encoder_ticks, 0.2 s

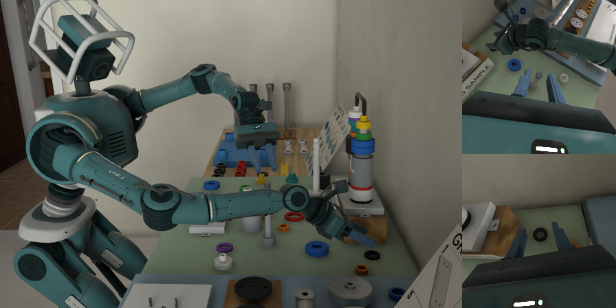R joints 68 26 -62 49 -130 34 16, 781 -247 57, 82 13 -55, 16 -99 1, 50. L joints 109 8 -105 76 -62 35 -9, 544 -155 207, 26 -70 -67, -94 -35 0, 32. Torso joints 288. Base. Camera 577 -1297 596, -10 95 -29, 99 9 -5
2820,2345,1338,2604,567,2435,2231,50,3284,2137,849,2914,1345,2446,1944,32,288,0,0,2048

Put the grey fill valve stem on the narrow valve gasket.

2822,2295,1337,2507,602,2391,2173,50,3284,2137,849,2914,1345,2447,1944,32,288,0,0,2048
